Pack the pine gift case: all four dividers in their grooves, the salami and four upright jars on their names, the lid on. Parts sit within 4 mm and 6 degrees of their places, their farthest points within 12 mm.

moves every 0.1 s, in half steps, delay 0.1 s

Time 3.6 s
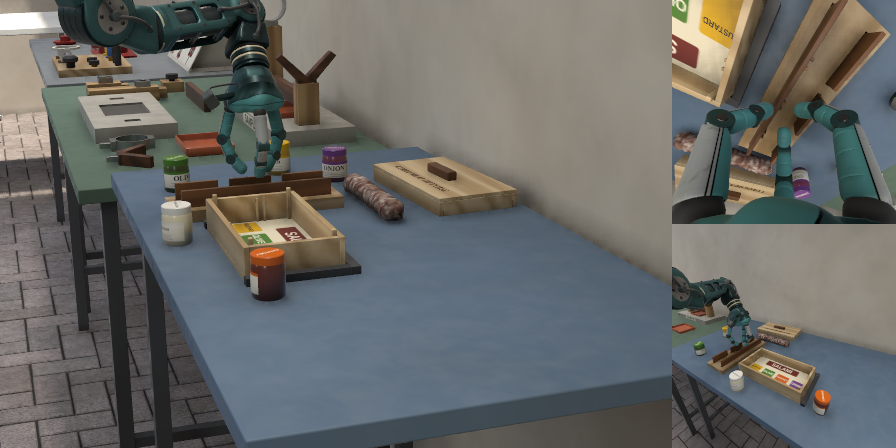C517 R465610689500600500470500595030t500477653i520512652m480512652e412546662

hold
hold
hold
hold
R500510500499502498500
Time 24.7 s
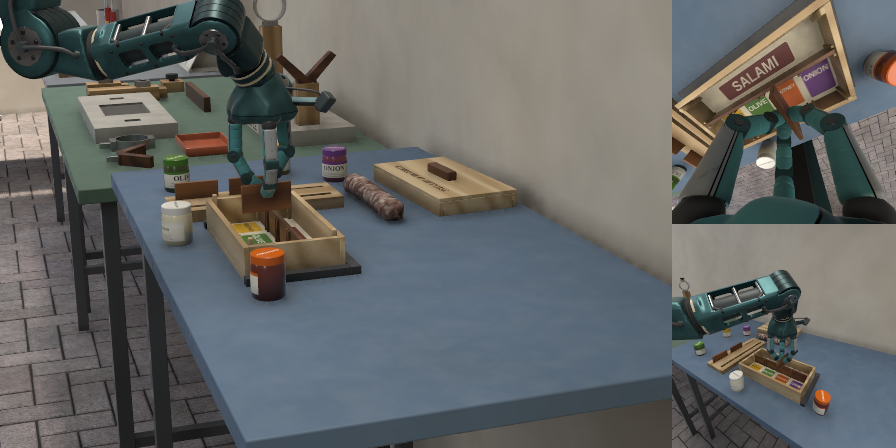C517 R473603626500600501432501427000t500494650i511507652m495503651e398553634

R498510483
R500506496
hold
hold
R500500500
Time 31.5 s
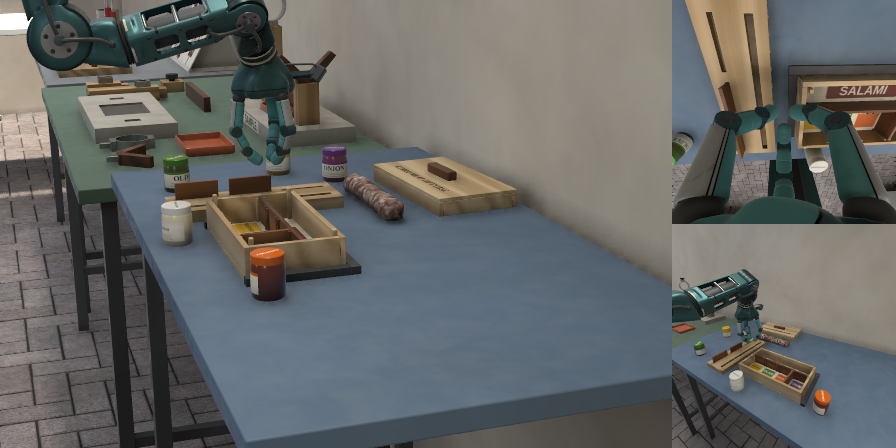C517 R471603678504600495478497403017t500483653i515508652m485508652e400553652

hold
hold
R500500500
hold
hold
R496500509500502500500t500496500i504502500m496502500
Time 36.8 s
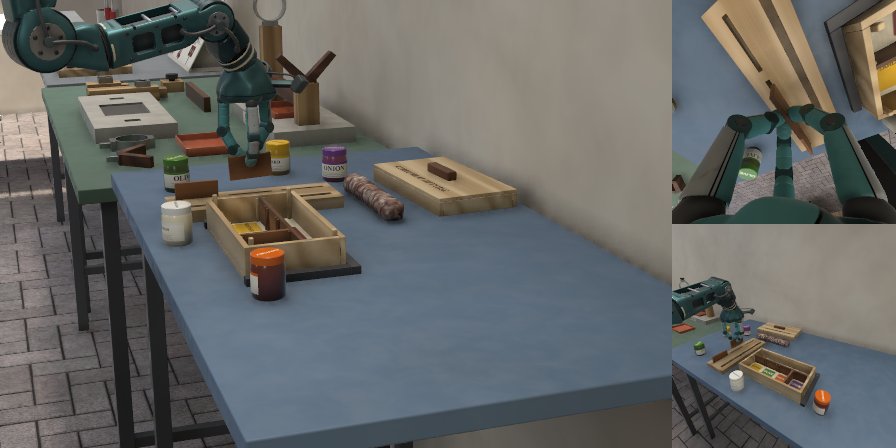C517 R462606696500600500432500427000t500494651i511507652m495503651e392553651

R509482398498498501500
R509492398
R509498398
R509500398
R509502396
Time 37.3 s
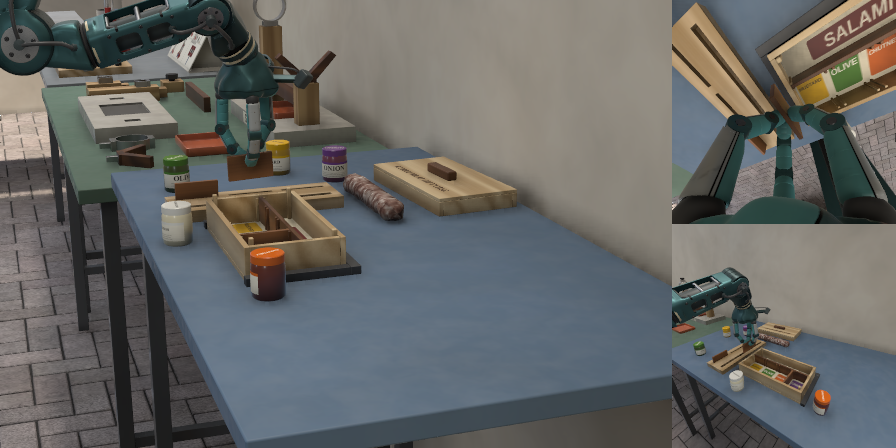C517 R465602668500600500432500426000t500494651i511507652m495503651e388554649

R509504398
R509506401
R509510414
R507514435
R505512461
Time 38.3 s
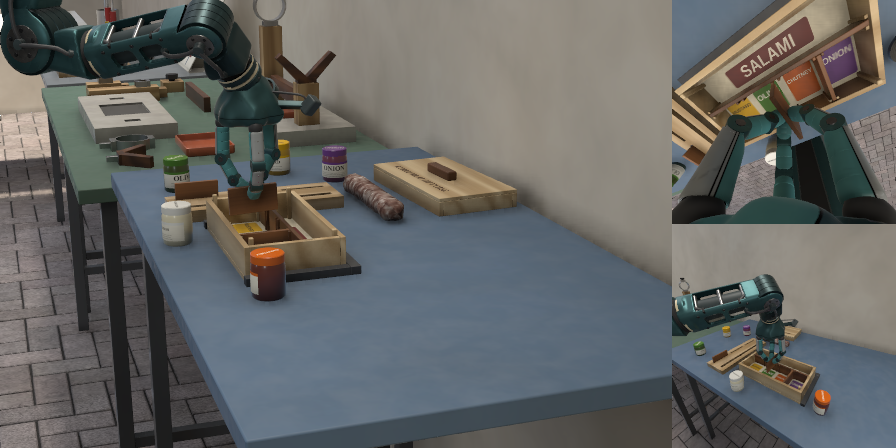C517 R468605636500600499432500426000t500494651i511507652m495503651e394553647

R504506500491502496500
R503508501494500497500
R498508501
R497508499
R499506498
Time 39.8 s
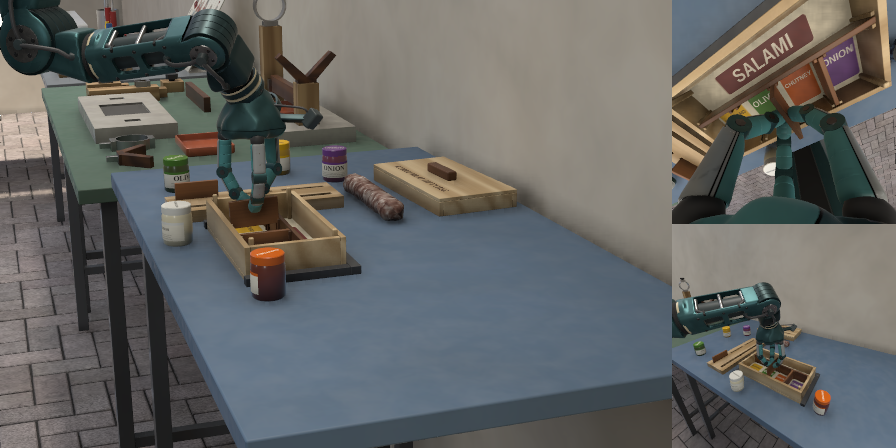C517 R468611636499600494432495427000t500495651i511507652m495503651e394553647

R500530500
R500530500
R502526499
R503522501
hold
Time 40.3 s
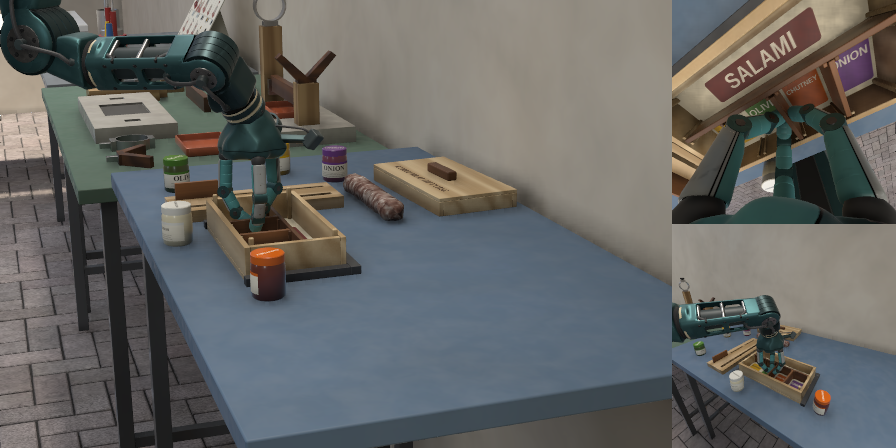C517 R468618636499600494432495427000t500494651i511507652m495503651e394553647

R500510500
R500506500
R500504500
hold
R500504500
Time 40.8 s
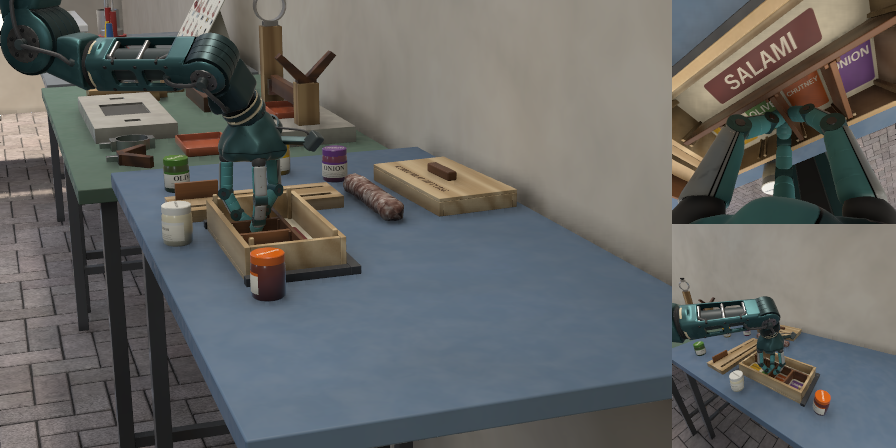C517 R468618636499600494432495427000t500495651i511507652m495503651e394553647

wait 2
Rt500523483i466480471m529483473
R502502499t500510492i479488485m516491487
R501500497t500495500i496498497m498501499
Rt500489502i503502500m491505502
R502498499
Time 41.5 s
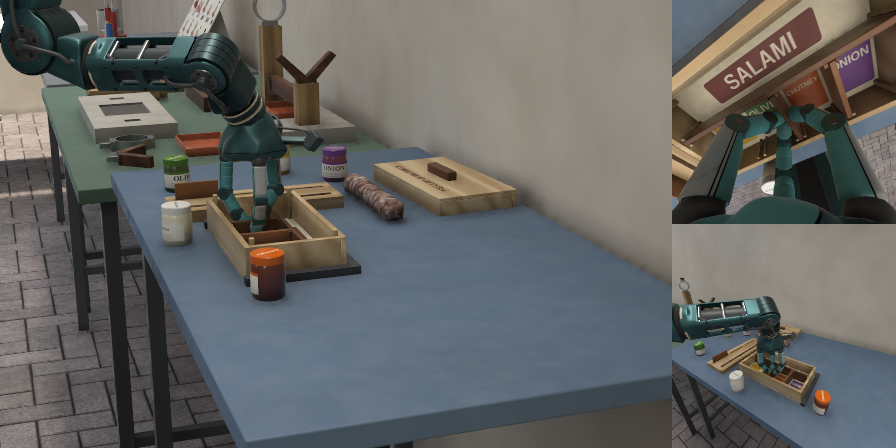C517 R468618636499600494432495427002t500493650i512507652m494503650e395553647

R502494499t500493502m492505503
R500484500m496502501
R497474504500498500500t500499500m499501500
R491462518500494500500t500501500
R484454533500488500500
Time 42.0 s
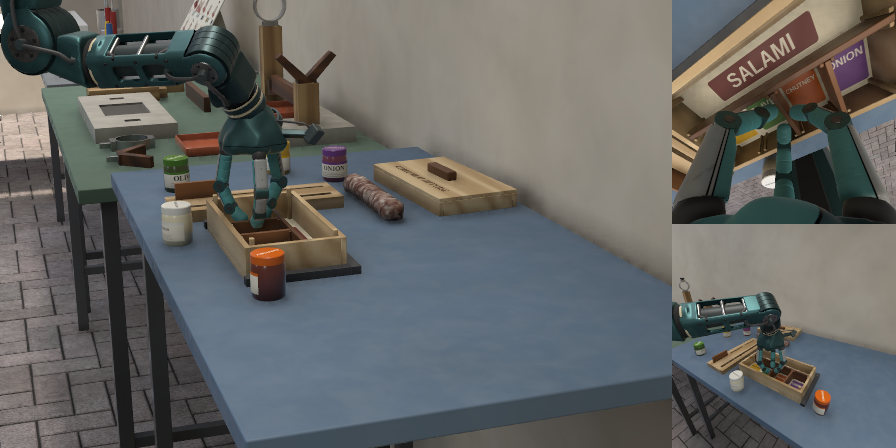C517 R468615636499600494432495427018t500482653i515508652m485509653e394553647

R476466549501478502500
R472484558503468501500
R471494561503464501500
R471496561503464501500
R471498561503464501500
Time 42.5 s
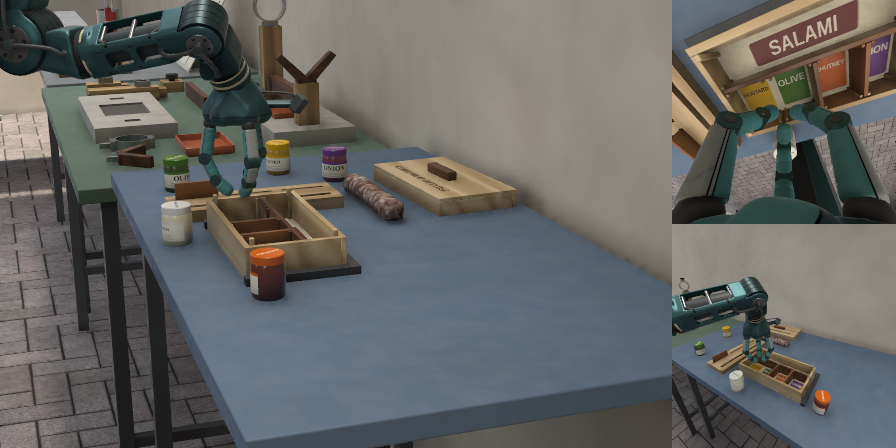C517 R462608649500600495451495413017t500484653i515508652m485509652e388554649

R470500559503464501500
R473498560503464501500
R473500560503464501500
R471500561503464501500
R471500561504464503500
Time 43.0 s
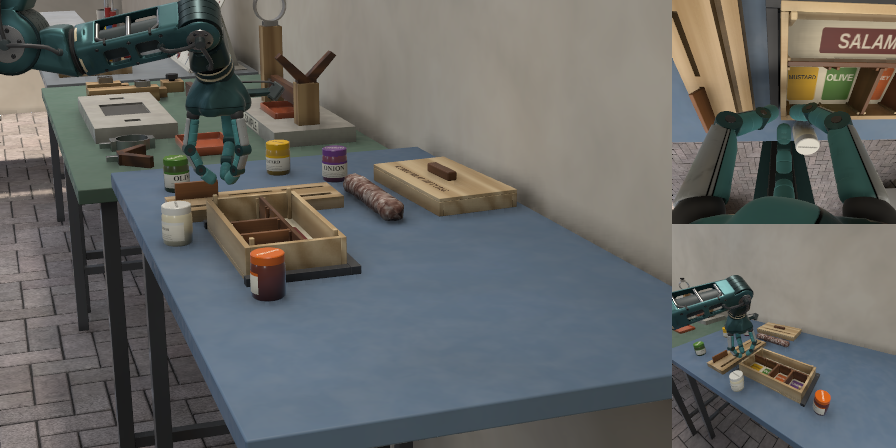C517 R454607665501600496484497401017t500484653i515508652m485509652e384554649

R473502560504464503500
R473504560503466501500
R472504558503466501500
R472506558504468503500
R475508552504476503500
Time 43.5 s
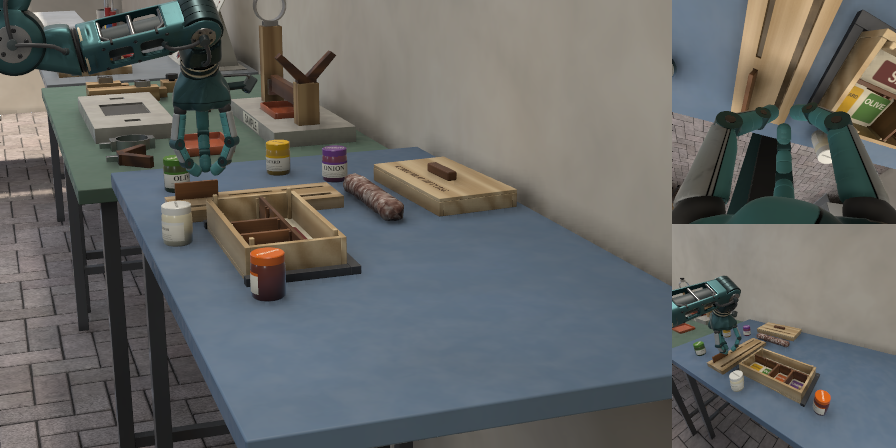C517 R445608682501600498518498402017t500484653i515508652m485509652e384554648

R480510544503488501500
R487510527
R495508512500498500500
hold
hold
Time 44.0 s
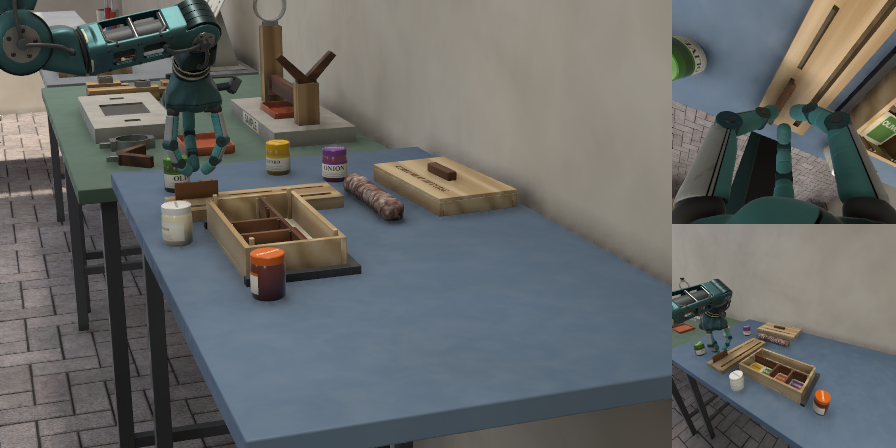C517 R441610692500600499530499404017t500484653i515508652m485509652e385554648

hold
R499510498t500494500i504503500m496502500
R499522498
R498530501
R500532500t500499500m498501500
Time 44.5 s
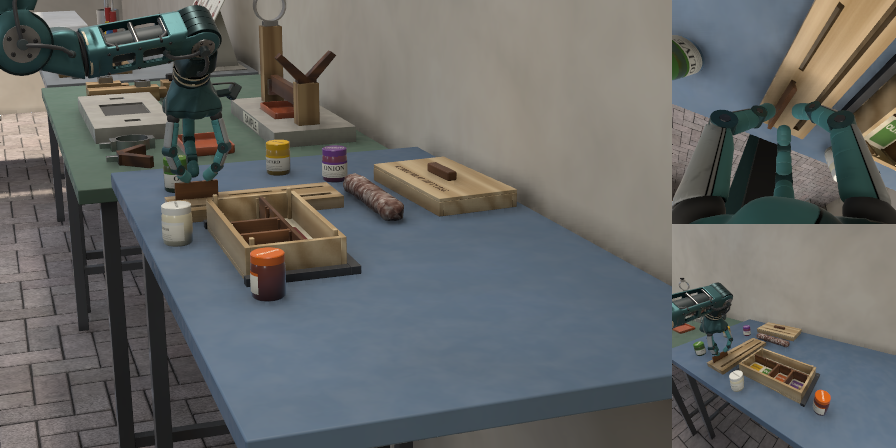C517 R441614692500600499530499405025t500478653i518510652m482510652e385554648

R500524500
R500512500
R500504500
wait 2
Rt500503500i498499500m502499500
Rt500505500i496498500m504498500
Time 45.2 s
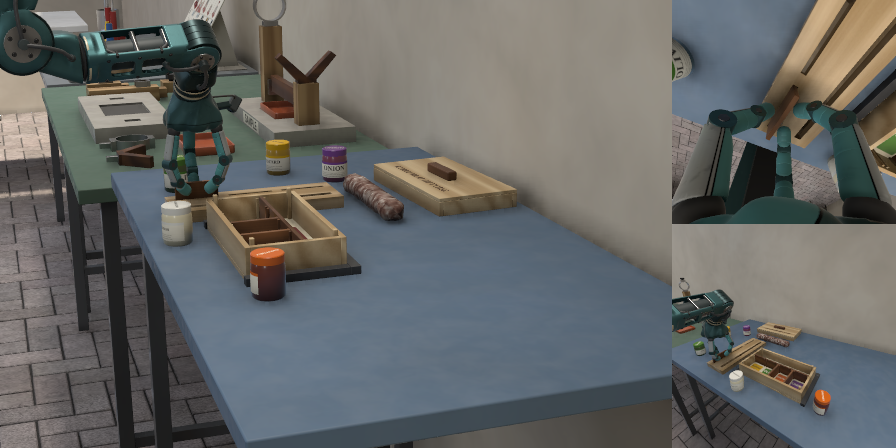C517 R441618692500600499530499405027t500478653i519511652m481511652e386554648

Rt500505500
Rt500505500i496498500m504498500
Rt500505500i496498500m504498500
Rt500505500i496498500m504498500
Rt500505500i496497500m504497500
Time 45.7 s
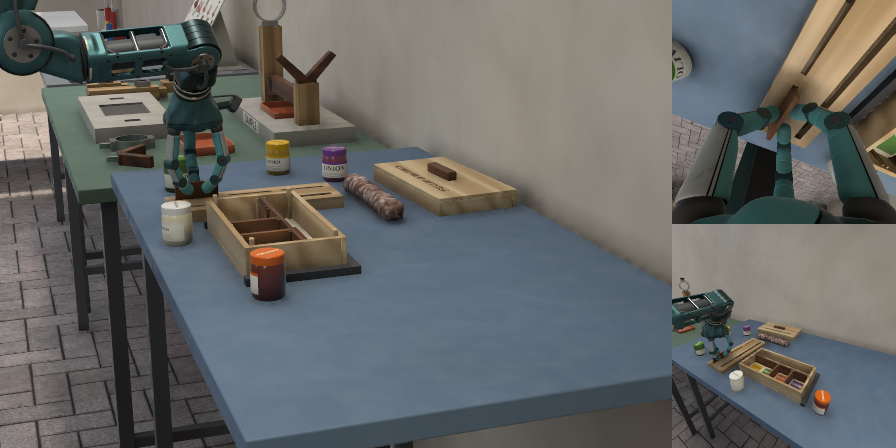C517 R441618692500600499530499405015t500485653i514508653m486508653e386554648

Rt500501500i495497500m505497500
Rt500500499i495497499
Ri499499499m506497499
Rm506497499
Rt500502499i499499499m502499499
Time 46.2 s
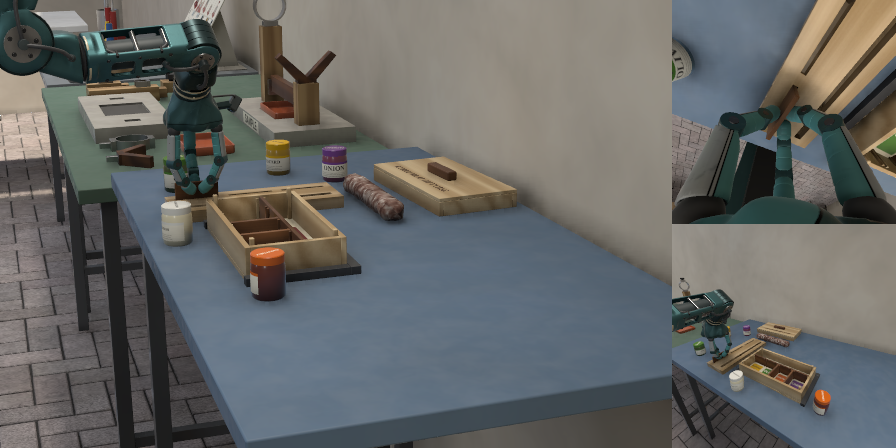C517 R441618692500600499530499405008t500485653i510506653m491505653e386554648

Rt500514493i484491490m514492490
Rt500525485i472484478m527484477
R500498500t500532478i467481470m534480467
R500486500t500532478i468482470m532481469
R500474500502500499500t500531479m532481468
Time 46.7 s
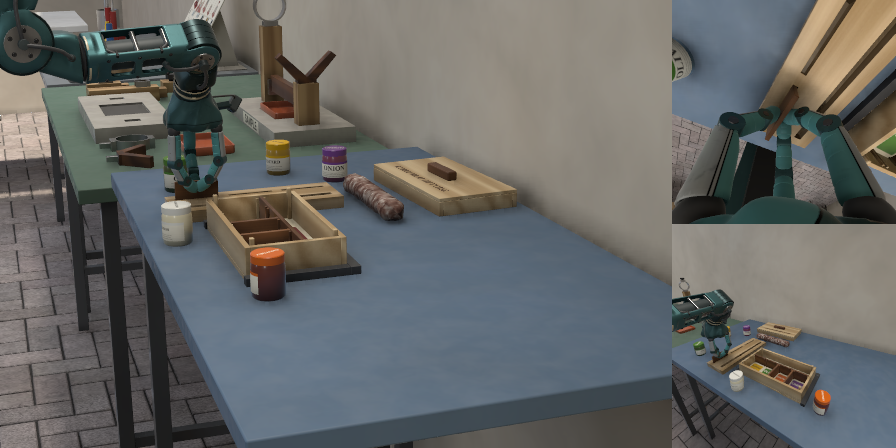C517 R441618692500600499530499405001t500487652i506503650m495503651e386554648

R497466499507500492500
R496462497514496484500
R497462495516488478500
R498466492514482475500
R500472491510476477500
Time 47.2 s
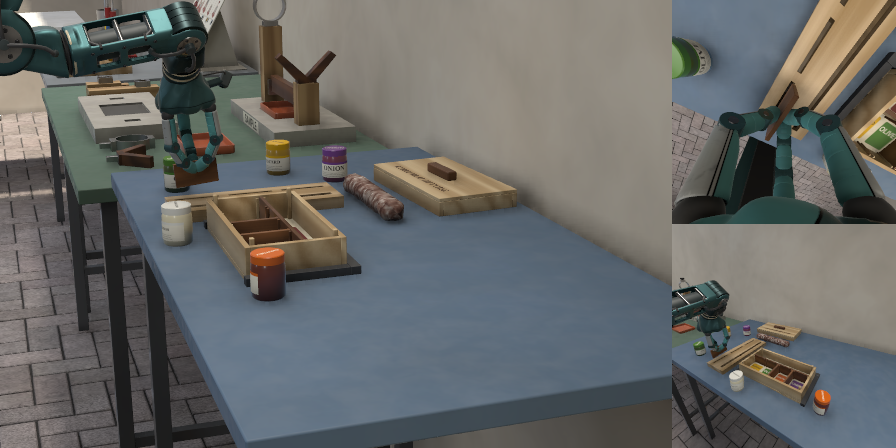C517 R440609691511599509534504406000t500487652i505503650m495503651e379553646

R502478490507470478500
R503482489501468481500
R505486488497468481500
R505490488495468482500
R506492486493468483500
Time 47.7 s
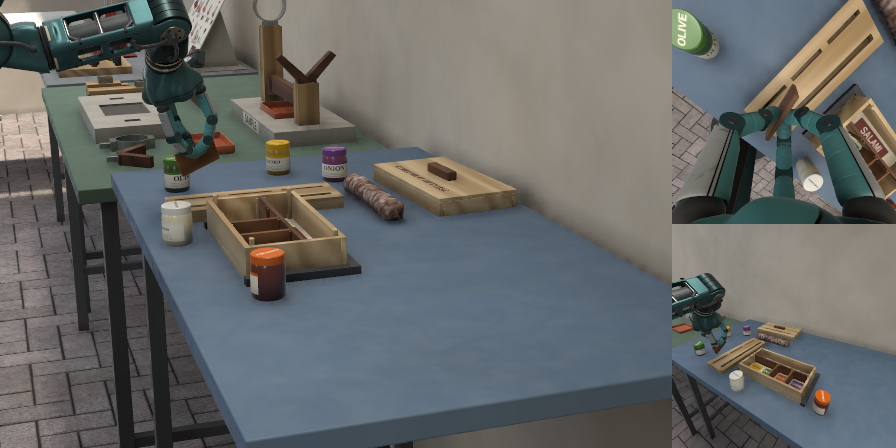C517 R441602689527594519559499419000t500487652i505503650m495503651e373552645

R506494486492468484500
R506496486492468484500
R506496486492468484500
R506498486489470483500
R508500485487470484500
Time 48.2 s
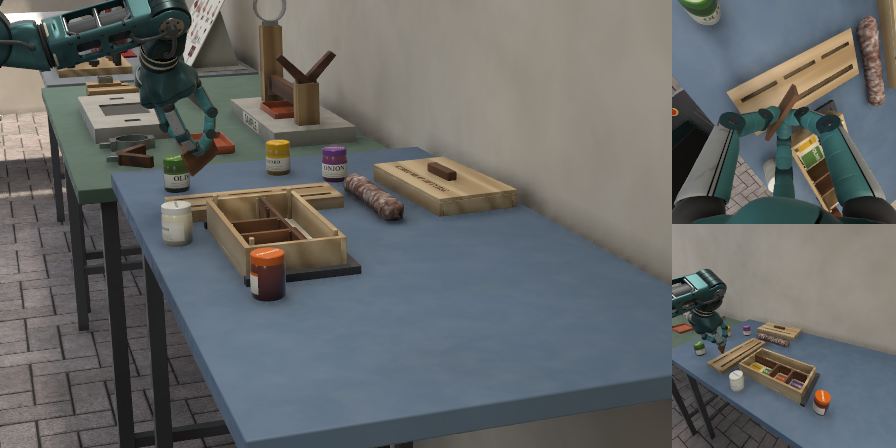C517 R443601685536591523579484441000t500487652i505503650m495503651e373552645

R506500486485470485500
R508500485484470483500
R508502485484468483500
R508502485484470486500
R508502485484470486500
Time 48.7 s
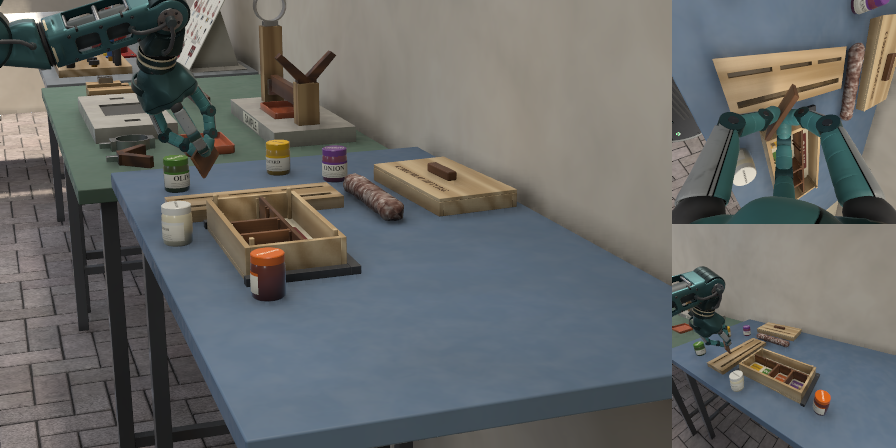C517 R446601681543587523588464470000t500487652i505503650m495503651e373552645

R508502485484470486500
R507502483482472487500
R507502483480472488500
R508502485480470488500
R508502485478470489500
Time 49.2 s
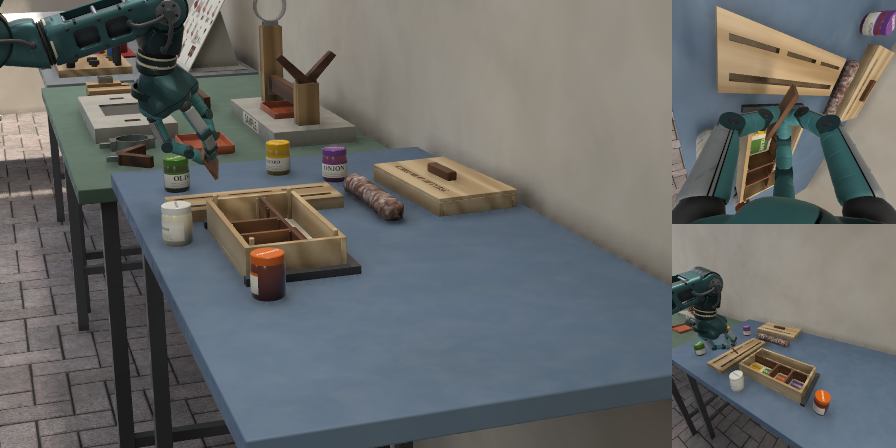C517 R448601676548585522587450503000t500487652i505503650m495503651e373552644

R508502485479472491500
R508500485479472491500
R508500485477472492500
R507500483477472494500
R509498484477472494500
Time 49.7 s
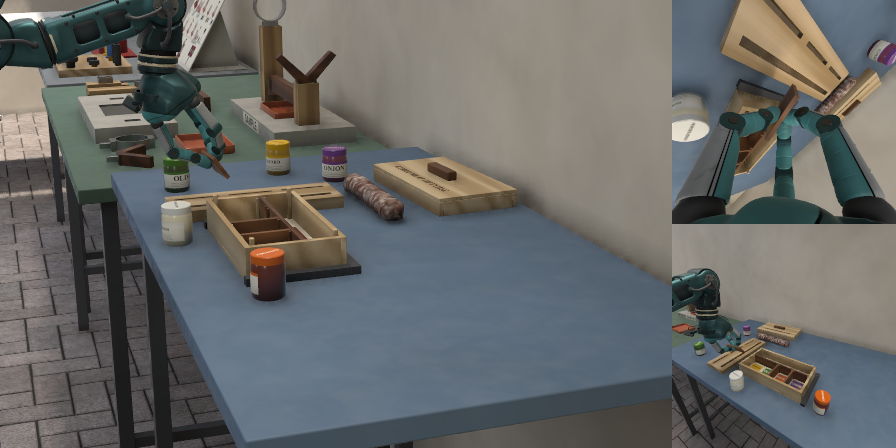C517 R450602672551584519576446536000t500487652i505503650m495503651e374552643

R509496484478470496500
R508496485478470496500
R508496485478472498500
R509496484477472499500
R510494485478470500500
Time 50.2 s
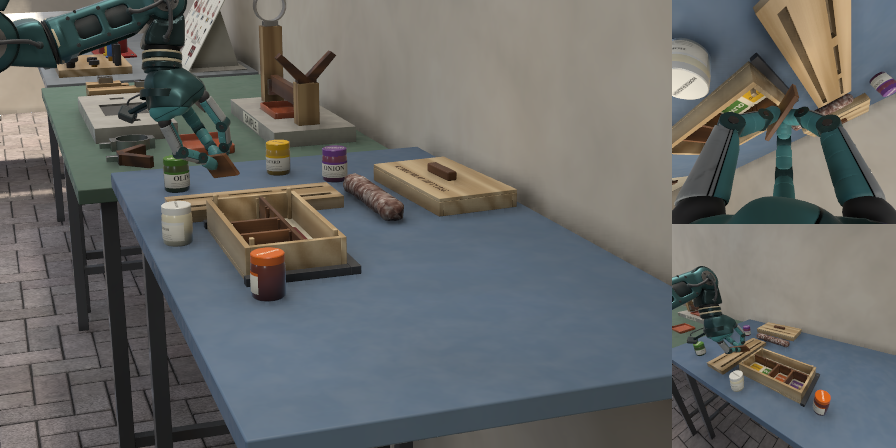C517 R452601667549586515559455567000t500487652i505503650m495503651e375552643

R509494486479470502500
R508494485478470505500
R509496484478470505500
R510496485480470504500
R509496486480470506500
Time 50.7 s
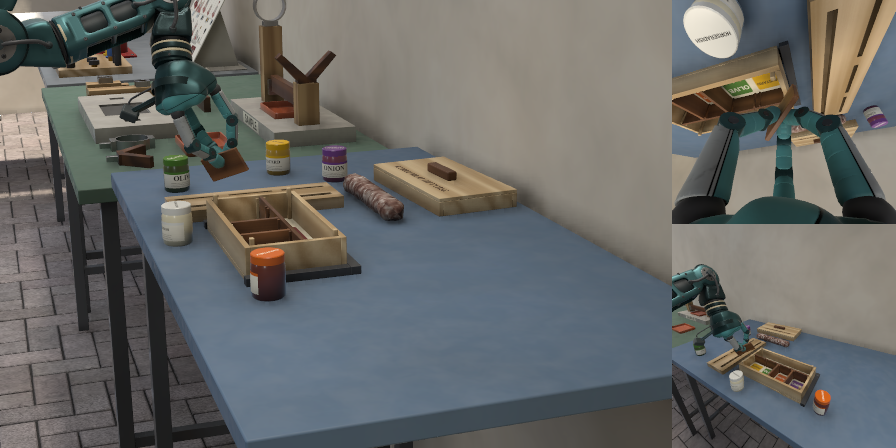C517 R455599663543590510537473589000t500487652i505503650m495503651e378553644

R509498486481470508500
R510500485482468509500
R510500485482468509500
R511500487485468510500
R510504488486468512500
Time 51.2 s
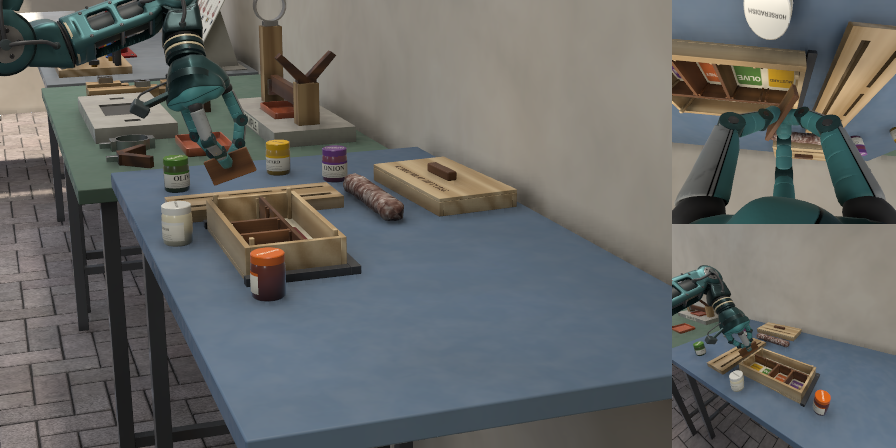C517 R457599659534594505510491599000t500487652i505503650m495503651e380553646

R509506486487470514500
R510506485489470517500
R513508486491472521500
R515512485492476524500
R516514487494482528500
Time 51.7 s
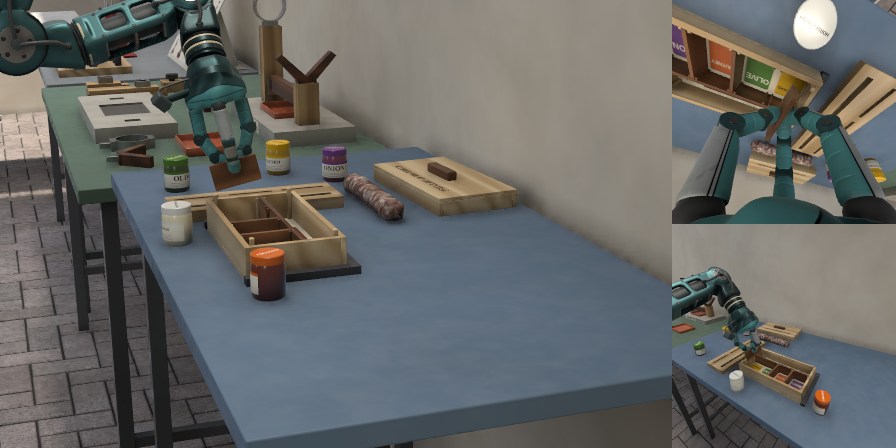C517 R460601655518598502481501598000t500487652i505503650m495503651e385554648

R515516485496488522500
R513514486499492514500
R508512489499496507500
R503508494
R501504497
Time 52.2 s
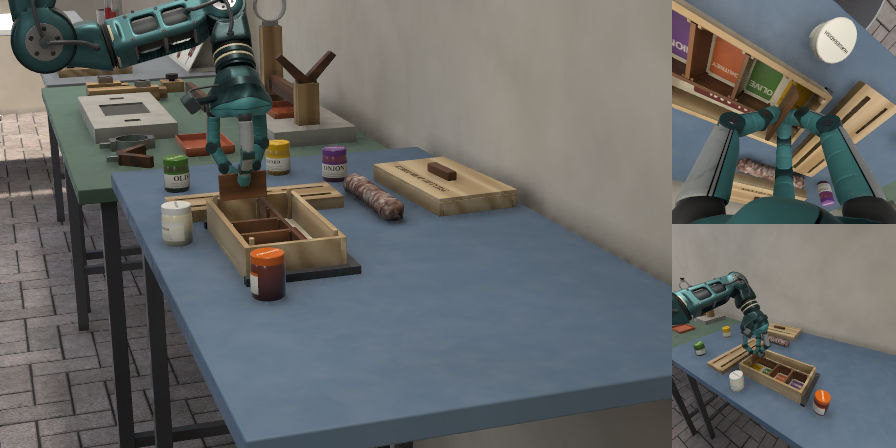C517 R463605651500600500470500595000t500487652i505503650m495503651e394553651

hold
hold
R500504500499500498500
R502508499497500495500
R499510498
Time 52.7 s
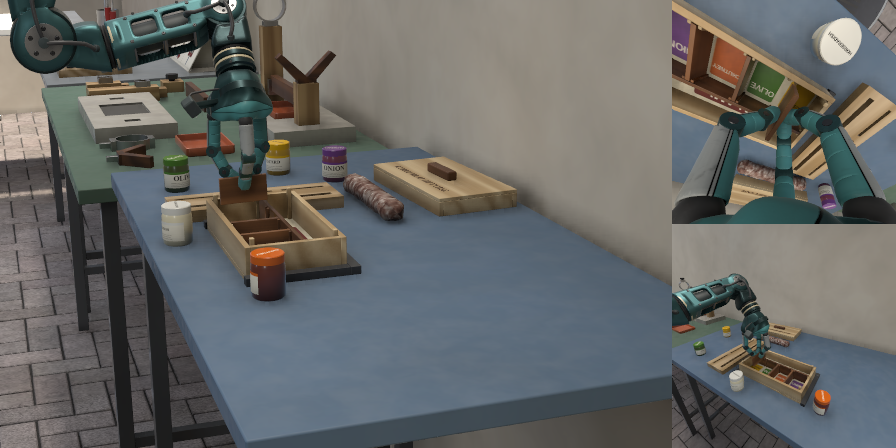C517 R463606651501600499470501595000t500487652i505503650m495503651e394553651

R497510499
R500508500
R500506500
R500506500499500503500
R500510500497500504500
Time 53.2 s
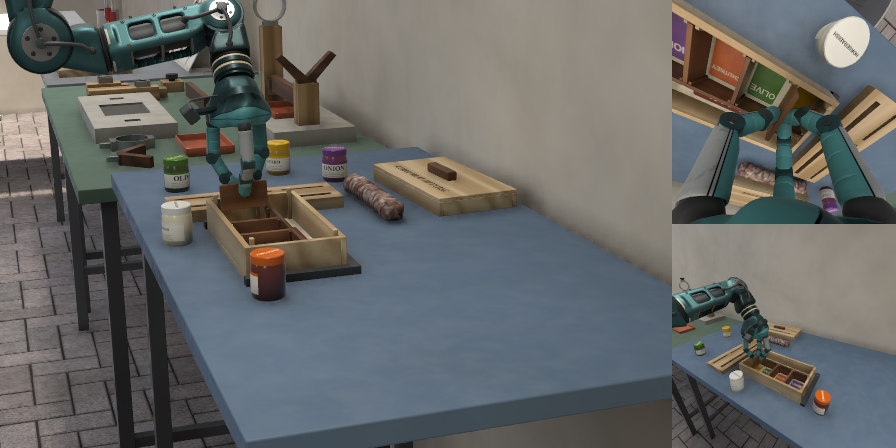C517 R463608651502600499470502595000t500487652i505503650m495503651e393553651

R500510500499500503500
R500506500499500503500
hold
R500502500
hold
